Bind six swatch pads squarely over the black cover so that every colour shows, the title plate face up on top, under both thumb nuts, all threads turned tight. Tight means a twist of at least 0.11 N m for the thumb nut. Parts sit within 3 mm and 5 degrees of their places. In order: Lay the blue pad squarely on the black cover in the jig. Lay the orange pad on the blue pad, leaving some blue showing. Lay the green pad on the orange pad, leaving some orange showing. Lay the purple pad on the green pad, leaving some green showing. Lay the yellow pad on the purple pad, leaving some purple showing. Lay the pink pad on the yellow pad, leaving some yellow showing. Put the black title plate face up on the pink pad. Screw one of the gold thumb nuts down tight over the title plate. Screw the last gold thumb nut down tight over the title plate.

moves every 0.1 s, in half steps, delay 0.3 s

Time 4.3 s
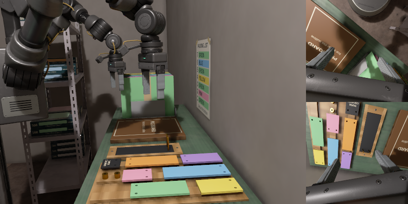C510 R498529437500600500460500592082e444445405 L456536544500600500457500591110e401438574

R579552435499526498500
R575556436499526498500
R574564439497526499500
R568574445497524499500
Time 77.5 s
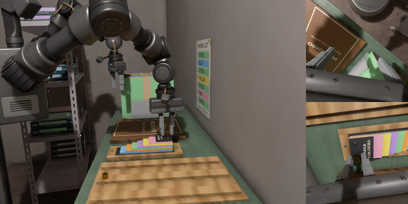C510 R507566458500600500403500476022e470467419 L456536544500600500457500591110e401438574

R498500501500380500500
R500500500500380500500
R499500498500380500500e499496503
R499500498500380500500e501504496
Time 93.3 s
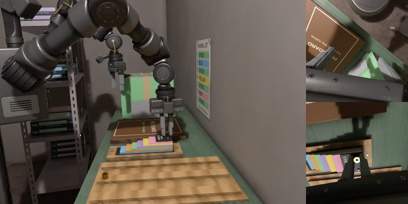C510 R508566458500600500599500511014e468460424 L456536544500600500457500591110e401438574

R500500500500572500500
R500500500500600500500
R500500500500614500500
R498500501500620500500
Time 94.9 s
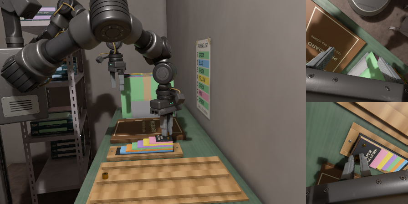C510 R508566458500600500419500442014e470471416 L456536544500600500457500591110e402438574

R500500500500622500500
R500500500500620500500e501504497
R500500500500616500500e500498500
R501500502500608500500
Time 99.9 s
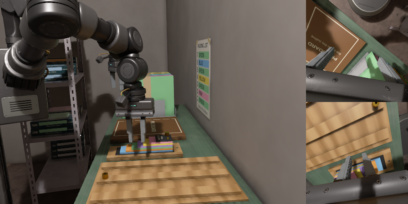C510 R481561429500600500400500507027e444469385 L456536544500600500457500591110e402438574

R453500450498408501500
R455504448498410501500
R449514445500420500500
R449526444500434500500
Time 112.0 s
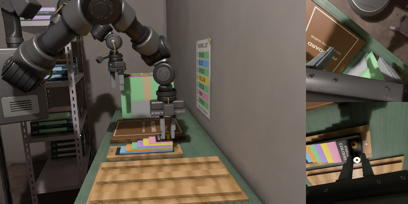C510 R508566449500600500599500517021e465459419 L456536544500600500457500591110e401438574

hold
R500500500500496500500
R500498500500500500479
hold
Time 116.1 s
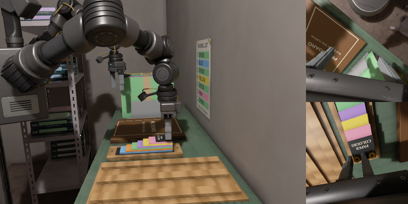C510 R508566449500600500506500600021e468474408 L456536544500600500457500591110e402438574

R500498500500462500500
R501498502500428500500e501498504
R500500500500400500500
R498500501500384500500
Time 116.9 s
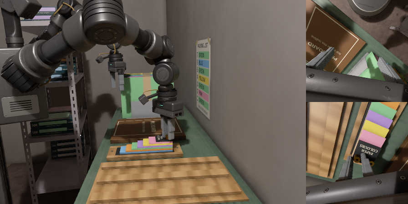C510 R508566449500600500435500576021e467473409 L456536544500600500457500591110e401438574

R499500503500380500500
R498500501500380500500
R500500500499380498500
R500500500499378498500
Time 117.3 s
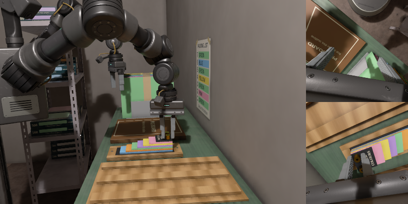C510 R508566449500600500400499503021e467469411 L456536544500600500457500591110e401438574

R498500501500378500500
R499498498500380500500e499488509
R499498498500380500500
R500498500500382500500
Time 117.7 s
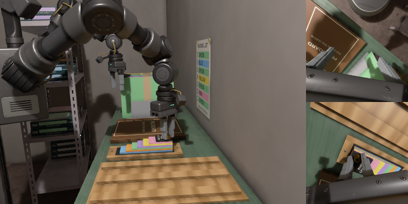C510 R508566449500600500431500428021e466466413 L456536544500600500457500591110e401438574

R500500500500380500500
R500500500500380500500
R500500500500380500500
R500498500500380500500e498488511
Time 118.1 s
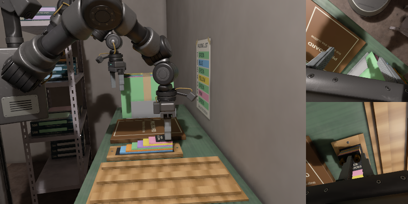C510 R508566449500600500506500400021e466463416 L456536544500600500457500591110e402438574

R500500500500380500500e500500500
R500500500500380500500
R500500500500380500500e501504496
R500498500500380500500
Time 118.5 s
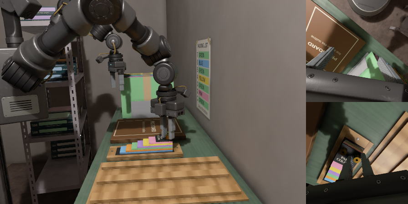C510 R508566449500600500578500438021e466459419 L456536544500600500457500591110e402438574

R498500501500380500500e501500502
R500500500500388500500e502502499
R500500500500404500500
R500500500500440500500
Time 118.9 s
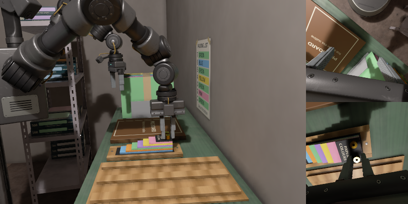C510 R508566449500600500599500516021e465459419 L456536544500600500457500591110e402438574

hold
hold
R500500500500500500479
R500500500
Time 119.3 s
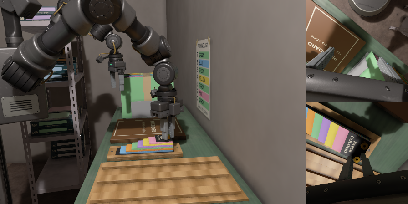C510 R508566449500600500575500566021e465459419 L456536544500600500457500591110e402438574

hold
hold
hold
hold
hold
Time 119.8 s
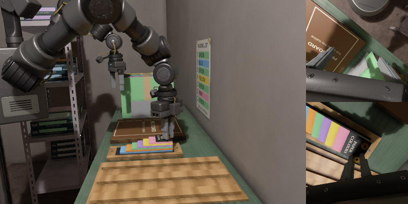C510 R508566449500600500575500567015e466459419 L456536544500600500457500591110e402438574

hold
R500500500500518500500
R500500500500538500500e501512491
R500500500500572500500
R498500501500600500500
R498500501500616500500
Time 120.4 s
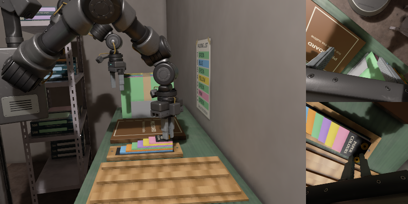C510 R508566449500600500577500564014e466459419 L456536544500600500457500591110e402438574

R498500501500620500500
R500500500500620500500
R500500500500622500500e504522482
R500500500500622500500
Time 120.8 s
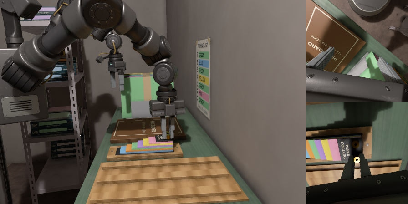C510 R508566449500600500600500507014e466462417 L456536544500600500457500591110e401438574

R500500500500620500500
R500500500500620500500
R499500503500620500500
R499500503500620500500e502520489
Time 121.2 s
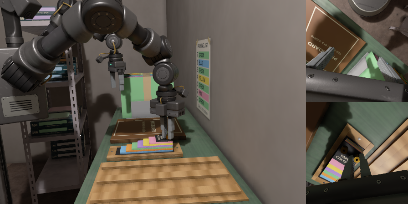C510 R508566449500600500572500431014e466466413 L456536544500600500457500591110e402438574

R499500503500620500500
R500500500500620500500
R500500500500620500500
R500500500500622500500
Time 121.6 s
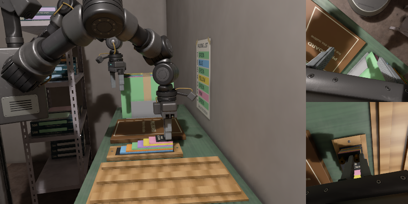C510 R508566449500600500497500400014e467469411 L456536544500600500457500591110e402438574

R500500500500620500500e503518490
R500500500500620500500
R500500500500620500500e500500500
R500500500500620500500
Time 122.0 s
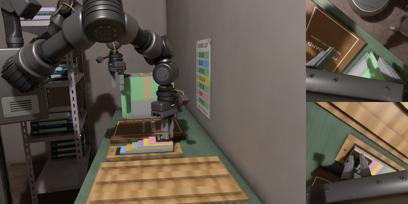C510 R508566449500600500424500435014e467472410 L456536544500600500457500591110e401438574

R500500500500620500500
R500500500500622500500e501498502
R500500500500620500500
R500498500500620500500
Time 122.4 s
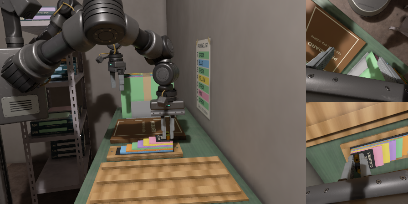C510 R508566449500600500401500513014e467473409 L456536544500600500457500591110e402438574

R500498500500620500500
R500498500500610500500
R498498501500596500510e499494504
R498498501500560500507
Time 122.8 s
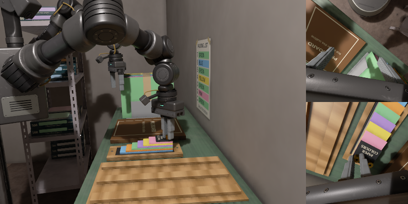C510 R508566449500600500443500582014e468473409 L456536544500600500457500591110e402438574

R498498501500526500500
hold
R500500500500498500500
R500500500500482500500
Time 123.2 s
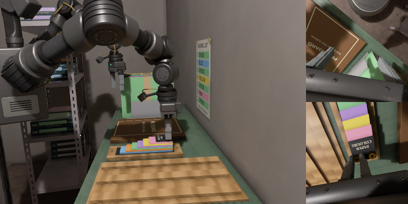C510 R508566449500600500504500600016e467473409 L456536544500600500457500591110e401438574

R501500502500462500500
R501500502500428500500
R500500500500400500500
R500498500500384500500
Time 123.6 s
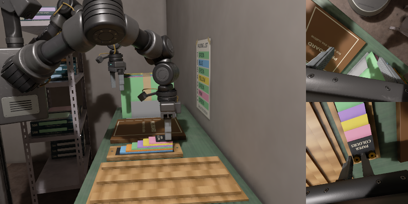C510 R508566449500600500502500600021e467473409 L456536544500600500457500591110e401438574

R498500501500380500500
R498500501500380500500
R498500501500378500500e499488509
R498498501500380500500
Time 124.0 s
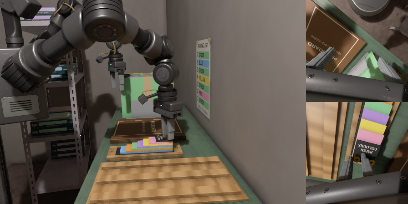C510 R508566449500600500444500583021e467470410 L456536544500600500457500591110e401438574

R498498501500380500500
R500500500499380498500
R500500500499380498500
R500500500500380500500
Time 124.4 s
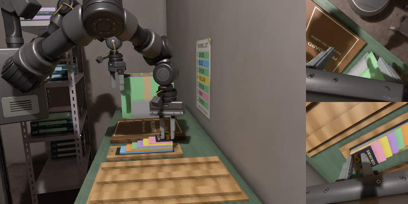C510 R508566449500600500401499514021e467467412 L456536544500600500457500591110e401438574

R500498500500380500500
R500498500500380500500
R497500499500380500500e498486511
R498500501500380500500
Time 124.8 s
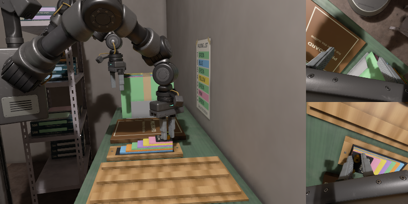C510 R508566449500600500423500436021e466464415 L456536544500600500457500591110e401438574

R500500500500380500500
R500498500500380500500e499496503
R500498500500380500500
R499500498500380500500e501504496
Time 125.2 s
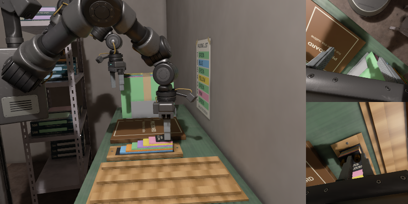C510 R507566449500600500496500400021e466460418 L456536544500600500457500591110e401438574

R499500498500380500500e501502497
R500500500500380500500e501502497
R500500500500380500500e499502498
R500500500500380500500
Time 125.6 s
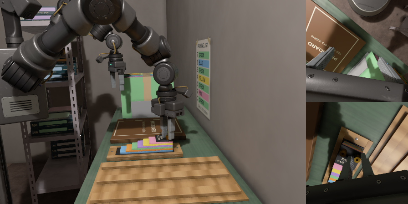C510 R508566449500600500572500430021e466459419 L456536544500600500457500591110e401438574

R500500500500382500500e501504497
R501498502500390500500
R500500500500404500500e501498502
R500500500500440500500
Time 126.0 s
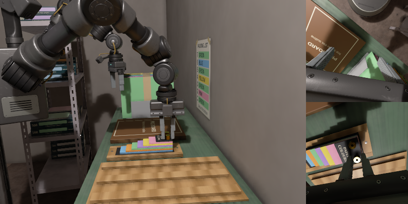C510 R508566449500600500600500507021e465459419 L456536544500600500457500591110e401438574

hold
R500498500500496500500
R500498500500500500479
hold
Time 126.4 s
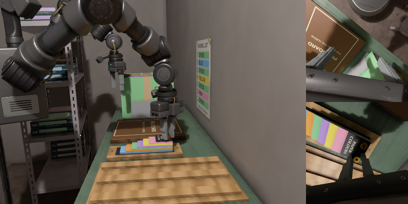C510 R508566449500600500576500565021e466459419 L456536544500600500457500591110e402438574

hold
hold
hold
hold
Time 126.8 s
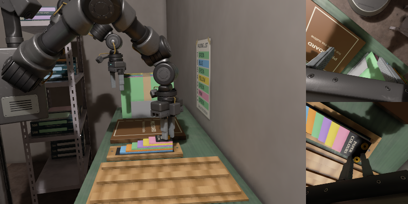C510 R508566449500600500575500566015e465459419 L456536544500600500457500591110e402438574

R500502500500516500500
R498502501500538500500
R498502501500572500500
R500502500500600500500
R500502500500618500500
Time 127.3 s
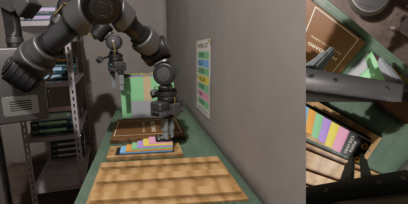C510 R508566449500600500577500564014e466459419 L456536544500600500457500591110e402438574

R500502500500622500500e504524480
R500502500500622500500
R500502500500620500500
R500502500500620500500
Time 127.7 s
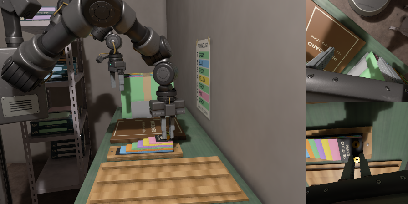C510 R508566449500600500600500508014e466461417 L456536544500600500457500591110e402438574

R501502502500622500500
R501502502500622500500
R501502502500622500500e504522486
R500502500500622500500
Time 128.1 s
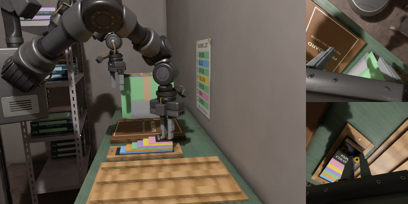C510 R507566449500600500573500432014e466465414 L456536544500600500457500591110e402438574

R500502500500622500500
R500502500500620500500
R500502500500620500500
R500502500500620500500e503518490
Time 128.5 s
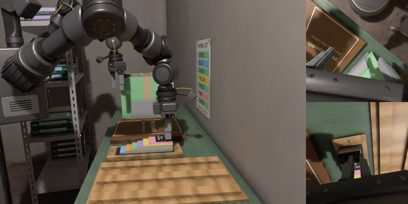C510 R507566449500600500497500400014e467469411 L456536544500600500457500591110e402438574

R500500500500620500500
R500500500500622500500
R500500500500620500500
R500500500500620500500e501502502
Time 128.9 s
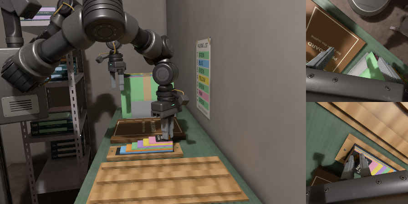C510 R508566449500600500424500435014e467471410 L456536544500600500457500591110e402438574

R500500500500620500500
R500500500500620500500
R500500500500622500500e501498504
R500500500500620500500
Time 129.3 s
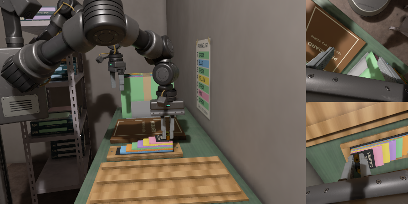C510 R508566449500600500401500513014e468473409 L456536544500600500457500591110e402438574

R500500500500618500500
R500500500500610500500
R500500500500598500510
R500500500500560500507
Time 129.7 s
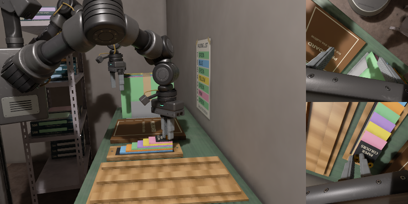C510 R508566449500600500443500582014e467473409 L456536544500600500457500591110e401438574

hold
R500500500500504500500
R500500500500498500500
R500500500500484500500
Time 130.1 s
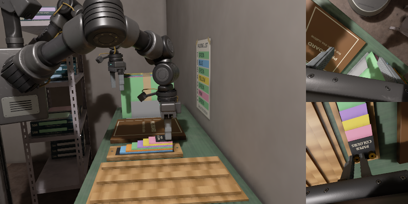C510 R508566449500600500504500600021e468475408 L456536544500600500457500591110e401438574

R500500500500462500500
R501498502500428500500
R499498503500400500500
R498500501500386500500e499490504
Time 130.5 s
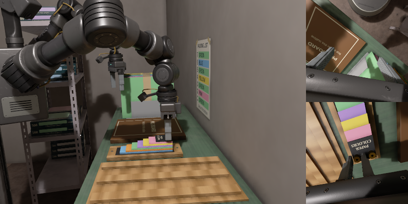C510 R508566449500600500502500600021e468475408 L456536544500600500457500591110e401438574

R498500501500380500500
R500500500500380500500
R500498500500378500500
R498498501500380500500e498488507
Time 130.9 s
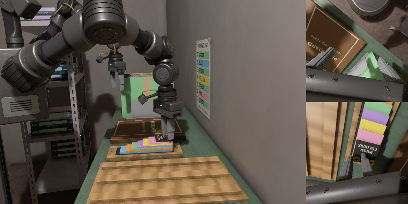C510 R508566449500600500444500583021e467472409 L456536544500600500457500591110e401438574

R498500501500380500500
R498500501500380500500
R500500500500378500500
R498500501499380498500
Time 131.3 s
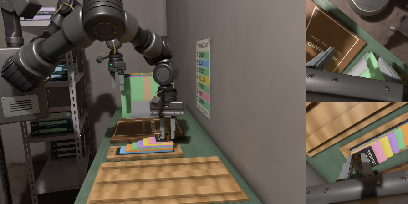C510 R508566449500600500401500514021e467469411 L456536544500600500457500591110e402438574

R497500499499380498500
R499498498500380500500e497488510
R500498500500380500500
R500500500500380500500
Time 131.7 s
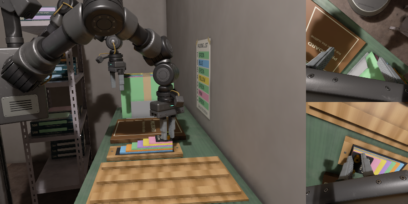C510 R508567449500600500423500436021e467466413 L456536544500600500457500591110e402438574

R500500500500380500500
R500500500500380500500
R500498500500378500500
R500498500500380500500
